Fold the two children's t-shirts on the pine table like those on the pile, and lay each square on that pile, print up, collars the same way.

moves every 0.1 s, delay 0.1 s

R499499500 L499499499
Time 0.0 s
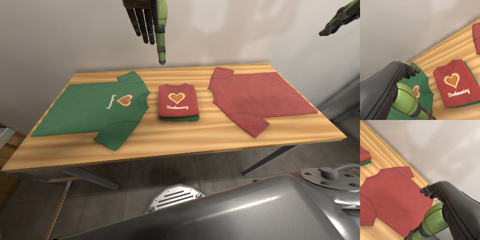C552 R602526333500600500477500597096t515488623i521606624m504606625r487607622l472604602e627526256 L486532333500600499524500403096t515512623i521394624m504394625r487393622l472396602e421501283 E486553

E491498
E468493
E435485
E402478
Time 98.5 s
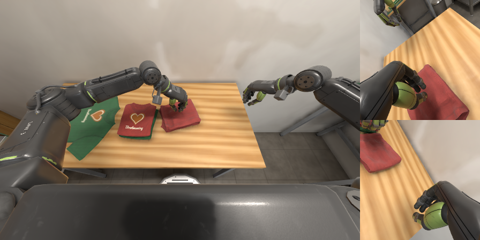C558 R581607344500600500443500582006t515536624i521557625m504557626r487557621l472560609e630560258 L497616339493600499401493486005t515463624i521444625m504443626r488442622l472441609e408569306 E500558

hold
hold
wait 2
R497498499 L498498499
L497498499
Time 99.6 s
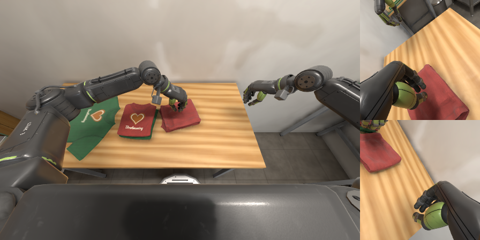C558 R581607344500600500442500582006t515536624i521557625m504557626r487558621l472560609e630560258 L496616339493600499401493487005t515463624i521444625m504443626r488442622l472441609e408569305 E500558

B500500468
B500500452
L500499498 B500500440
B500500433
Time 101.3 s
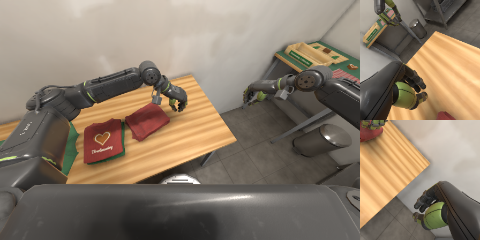C558 R580607344500600500443500582011t514534624i521559625m504560626r487560621l472562610e630561258 L496616339493600499401493487010t515466624i521441625m504440626r488441622l472438610e407569305 E500558

R487499498500504501500i500509500r500509500l500509500 L489500505r500491500l500491500
R484499497499505501500 L487500507499499499500
R480500496499507501500 L484500509498498499500
R477500496499509501500r500501500 L482500510497498500500
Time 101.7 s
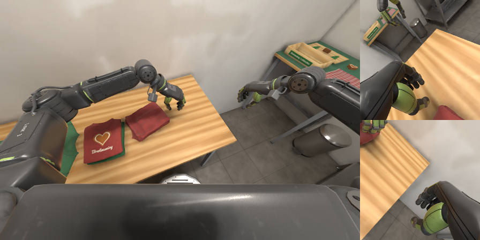C558 R574607343498600499450500586028t515526624i521568625m504568626r487568621l472571610e629562260 L491616342494600497401493485028t515475624i521432625m504432626r488432621l472430610e405569304 E500558

R473501496499510501500 L479501511497498500500r500499500
R470501496499511501500 L477502513498497499500
R468502496499511502500 L476502513497497499500
R467503496498512502500 L477503513497497500500
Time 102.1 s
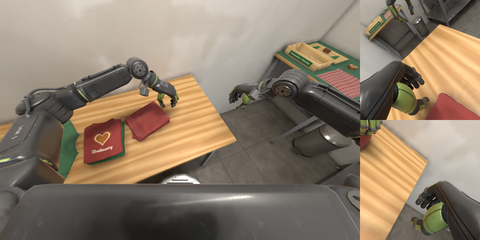C558 R562609342496600498464501593028t515525624i521568625m504568626r487569622l472571610e626567266 L482617348495600492402493481028t515475624i521432625m504432626r488431622l472430610e402569302 E500558

R467504496498512502500 L478503513497497500500
R467504497499512502500 L480503513497497499500
R467504497499512502500 L481503512497497499500
R467505497498512502500 L482503511497497500500
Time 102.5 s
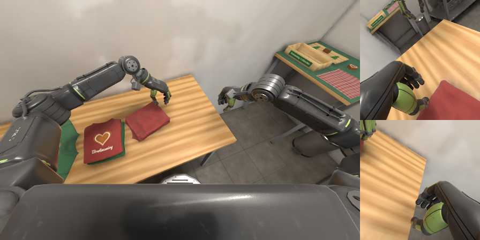C558 R550611341493600497479502598028t515525624i521568625m504568626r487569622l472571610e621572273 L474619353496599487403493477028t515475624i521432625m504432626r488431622l472430610e401570301 E500558

R467505497498512502500 L484503511497497500500
R468505498498512501500 L486504510497497500500
R469505498499512501500e472514524 L489504509497497500500
R469506498499512502500 L491504508497497499500
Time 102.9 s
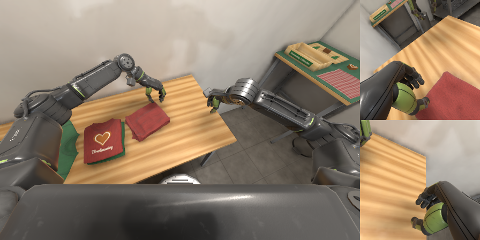C558 R536613340490599495497504600028t515525624i521568625m504568626r487569622l472571610e611581283 L468621357497598483404492473028t515475624i521432625m504432626r488431622l472430610e402570301 E500558

R468506499499511502500 L493504508497498499500
R468507499499510502500 L494505507498498500500
R469508499500509501500 L496505506
R470509499500509501500 L497505506
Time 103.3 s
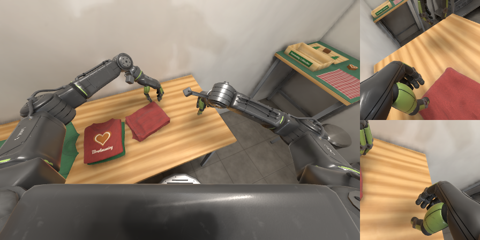C558 R522617340486599496513506599028t515525624i521568625m504568626r487569622l472571610e598587291 L465623361498598479405492470028t515475624i521432625m504432626r488431622l472430610e404571302 E500558

R469510500500509502500 L498506506500500500500
R470510500500509502500 L498506506
R470511500500509501500e467509510 L498507505
R469512501500510501500e466508509 L498507505
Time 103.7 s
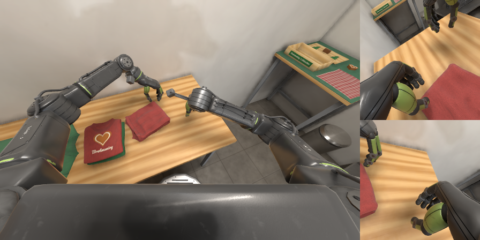C558 R509621341483599498526506596028t515525624i521568625m504568626r487569622l472571610e583593296 L464626364499598478405492471028t515475624i521432625m504432626r488431622l472430610e407572303 E500558

R470512502500510502500 L498507504
R470513501500509502500 L499507504
R471514501500509501500 L499508503
R473513502501509501500 L500508502e507500504
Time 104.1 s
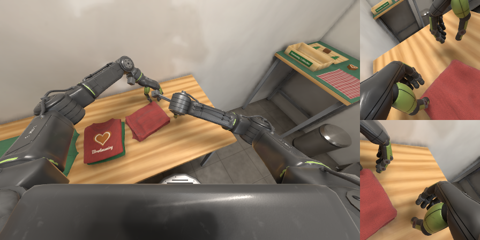C558 R494628342481598501541507591028t515525624i521568625m504568626r487569622l472571610e565598299 L463630366499598478405492471028t515475624i521432625m504432626r488431622l472430610e410573304 E500558

R476512502501508502500 L500507502
R479511501500506502500 L500506501
R482509501500505501500 L501505500
R485507501500505501500 L501504499
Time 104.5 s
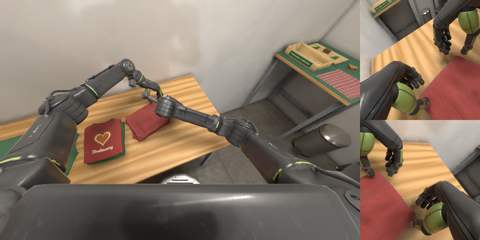C558 R484633343480598503550508586028t515525624i521568625m504568626r487569622l472571610e554600298 L463634367498598478405492470028t515475624i521432625m504432626r488431622l472430610e412574305 E500558

R489505501500504501500 L501503499
R493503500500503501500
R497501500 L501500499
hold
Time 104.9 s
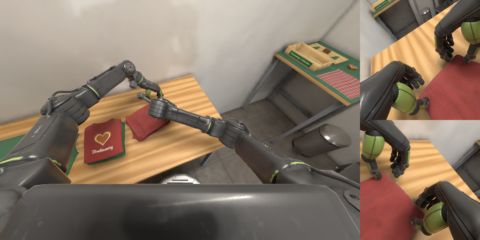C558 R480635344479598504554508584028t515525624i521568625m504568626r487569622l472571610e549600297 L463635367498598479405492470028t515475624i521432625m504432626r488431622l472430610e412575305 E500558

hold
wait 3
R503499499 L502498499
hold
hold
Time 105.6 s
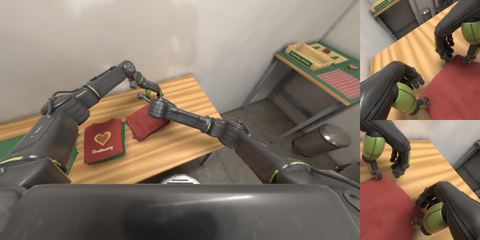C558 R481635344479598504554508584028t515525624i521568625m504568626r487569622l472571610e550600297 L463635367498598479405492470028t515475624i521432625m504432626r488431622l472430610e413575305 E500558

hold
R503500499 L502500498
R505501500 L502502498
R506503500e506499502 L503505497
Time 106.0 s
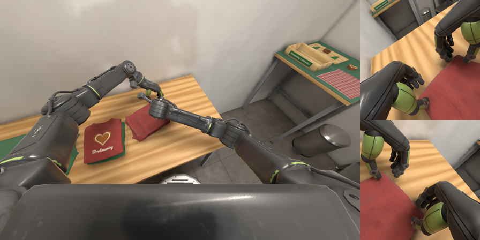C558 R482636344479598504554508584028t515525624i521568625m504568626r487569622l472571610e551600297 L463636367498598479405492470028t515475624i521432625m504432626r488431622l472430610e413575305 E500558

R506504500 L503506497
R506505500 L502506498499500500500
R504505499 L501506499
R502506499 L501507499
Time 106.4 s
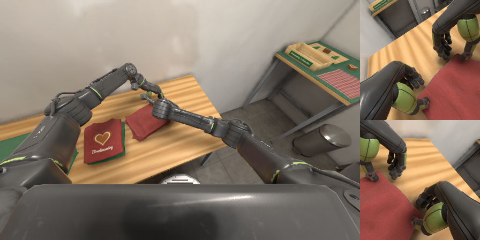C558 R484638345479598504554508584028t515525624i521568625m504568626r487569622l472571610e552600297 L464638367499597478405492470028t515475624i521432625m504432626r488431622l472430610e413576305 E500558

R501507499501500500500 L501507499
R501506499 L500505499
R501504499 L501504498
hold
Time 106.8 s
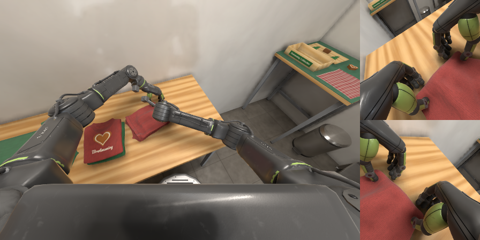C558 R484641345479598505554508584028t515525624i521568625m504568626r487569622l472571610e553601296 L464642367499597478405492470028t515475624i521432625m504432626r488431622l472430610e415577305 E500558

hold
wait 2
R501500499t501500501 L501499499t500499500
R500501499 L501500499
R500501499 L501501498
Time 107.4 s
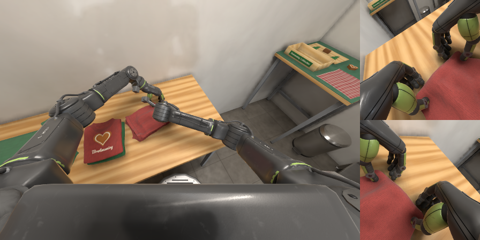C558 R484642345479598505554508584029t516525625i521568625m504568626r487569622l472571610e553602296 L464642367499597478405492470028t515475624i521432625m504432626r488431622l472430610e415578305 E500558

R500501499 L501502498
L500502498
R501501499t499500499 L501502498
hold
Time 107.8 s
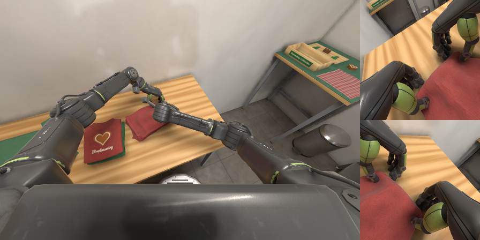C558 R483642345479598505554508584028t516526625i521568625m504568626r487569622l472571610e552602296 L464643367499597478405492470028t515474624i521432625m504432626r488431622l472430610e415578305 E500558

R501501499 L501501498
hold
R500501499t499499500
L500502498
hold
Lt500501500
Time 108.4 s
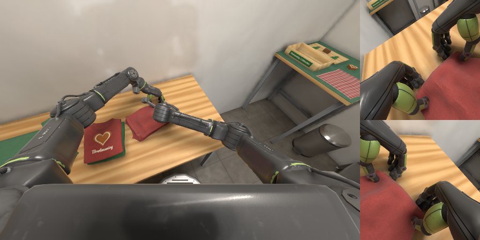C558 R483643345479598505554508584028t515526624i521568625m504568626r487569622l472571610e552602296 L464644367498598478405492470027t515474624i521432625m504432626r488431622l472430610e415579305 E500558

L501501498
hold
Lt500501501
R501501499t500499501
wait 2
Rt500505500i500495500m500494500r500495500l500495500 Lt500494500i500504500m500506500r500505500l500505500
R500501499 L499502498
R499501498t500505500i500495500m500494500r500495500l500494500 L499502497t500493499i500504500m500506499r500505500l500506500
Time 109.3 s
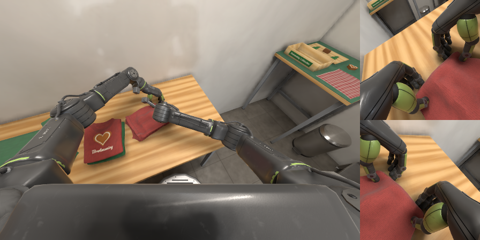C558 R483643345478598505554508584024t515527625i521566625m504565626r487566622l472568610e552602296 L464643367498597478405492470024t515473625i521434625m504435626r488434622l472432610e415579305 E500558

R499501498t500505500i500495500m500494500r500495500l500494499 L499502497t500493499i500504500m500506499r500505500l500506500
R499501498t500505500i500495500m500494500r500495500l500494500 L499502497t501493499i500504500m500505500r500505500l500506500
R499501498t500506500i500494500m500494500r500495500l500494500 L499501497t501499500i500505500m500505500r500505500l501506500
R498502497t500507500i500494500m500494500r500495500l500495500 L498502496i500505500m500505500r500505500l501506500
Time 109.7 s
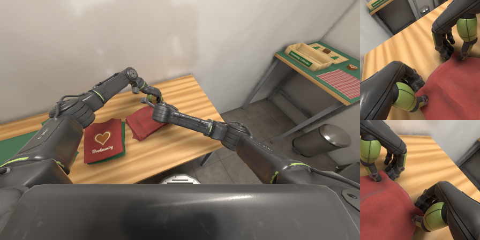C558 R482642344478598505554508584014t515531625i521560626m504558626r487560622l472561609e552602296 L463643366498598478405492470014t515469625i521438625m504442625r488440622l472440610e415579305 E500558

Rt501507499i500494499m500494499r500495500l501494500 L498502496i500505500m500505500r500505500l500506500
R499501497t501508499i500493499m500493499r500495500l501494500 L498501496i500506500m500505500r500505500l500506499
R499501497t501503499i500493499m500493499r500495500l500494500 L497502496i500506500m500506500r500505500l500506499
R498502497i500493499m500497499r500495500l500494500 Li500507500m500506500r500505500l500505500
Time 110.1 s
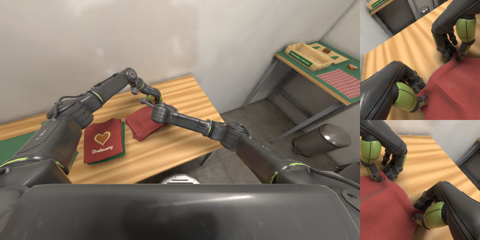C558 R481642344478598505554508584006t515534626i522555626m504553627r487553622l472552610e550602296 L462643365499598478405492471009t515470625i521444626m504447626r488447622l472448609e413579304 E500558

Ri500492498r500495500 L498502497i500508499m500506499r500505500
Ri499492498r500496500 Li499509498r500505500
Rt501516495i499493497m501493497 Lt501485497i499509497m501505498
Rt503526491i498488495m501490496 Lt502473491i498513494m501507496
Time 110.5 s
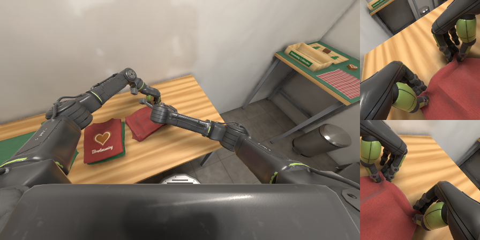C558 R481642343478598505554508584005t515533625i522552626m504553626r487548622l472548610e550602296 L462643365499598478405492470006t515471625i521449626m503451626r487453622l472451609e412579304 E500558

Rt504534485i498483492m501488494 Lt503465486i498517492m501510495
Ri498483492 Lt503467486i498518492
hold
hold
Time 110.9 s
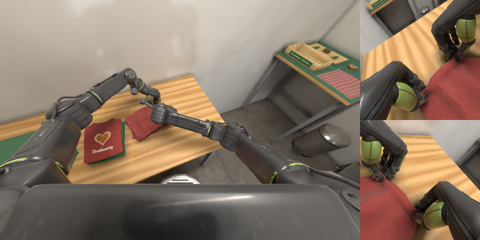C558 R481642343478598505554508584003t514536625i517553626m503553627r487547622l472548610e550602296 L462643365499598478405492470002t516467624i521448626m502451626r487453622l472451609e413579304 E500558

Lt503468486i498519491
hold
Li498519491
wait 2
R501500498 L499500498
R500497497 L498497497
R498492497i503482492 L496492496
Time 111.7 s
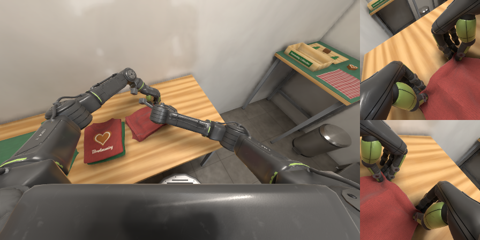C558 R481642343479598505554508584002t514536624i517553626m503553627r487547622l472548610e550602296 L462643365499597478405492471002t515466624i521448626m502451626r487453622l472451609e412579304 E500558

R497487496 L495488496
R497484495 L496485496
R497484496 L497484495
R498485496499500500500 L497484496
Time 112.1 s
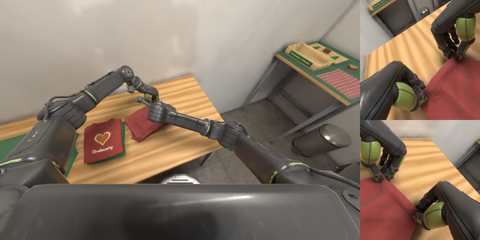C558 R479637342479598505554508584002t514536624i517553626m503553627r487547622l472548610e549601296 L460639363499597478405492470002t515466624i521449626m501451627r487453622l472451609e409577302 E500558

R497486496e497489509 L497484496
R497486496e499484513 L497485496501500500500
R497485497e499483513 L497485496
R497485496e499483512 L497485496
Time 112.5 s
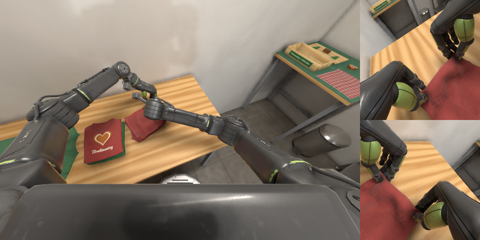C558 R478631340479598504554508584002t514536624i517553626m503553627r487547622l472548610e548597299 L458633362499598479405492470002t515466624i521449626m501451627r487453622l472451609e405575301 E500558

R497485496e498483512 L497485496
R498488496e499486510 L498488497
R499492497e499490507 L499492498
L500495498
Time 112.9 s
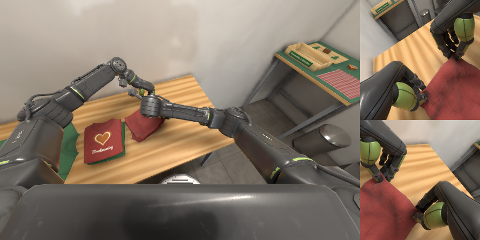C558 R476626339479598504554508584002t514536624i517553626m503553627r487547622l472548610e548590305 L457627361499598479405492470002t515466624i521449626m501451627r487453622l472451609e402572300 E500558

R501498499
hold
L501499499500500501500
hold
hold
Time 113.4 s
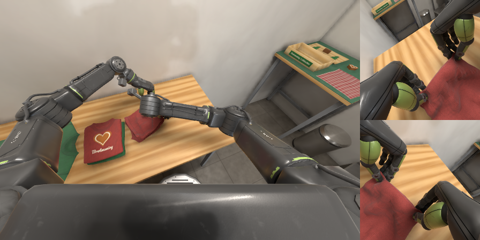C558 R476626339479598504554508584002t514536624i517553626m503553627r487547622l472548610e547590305 L457627361498598478405492470002t515466624i521449626m502451627r487453622l472451609e402572300 E500558

R500496498 L499496498
R498493497500500499500e497491505 L498493497
R496490495e495484508 L496490496501500499500
R494488495501500499500e494482509 L494488495
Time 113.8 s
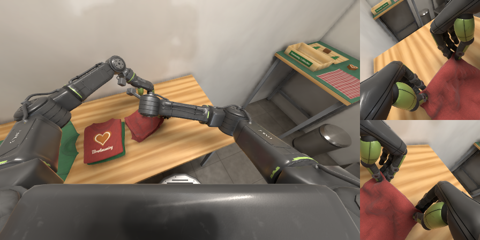C558 R475625339479598504554508584002t514536624i517553626m503553627r487547622l472548610e547588306 L456626360498598479405492470002t515466624i521449626m502451627r487453622l472451609e401572299 E500558

R493485494e492480509 L492484494
R492482493501500499500e490479509 L491482493501500499500
R492479492e489477508 L492479493
R492479493501500499500e489475508 L492479493501501499500
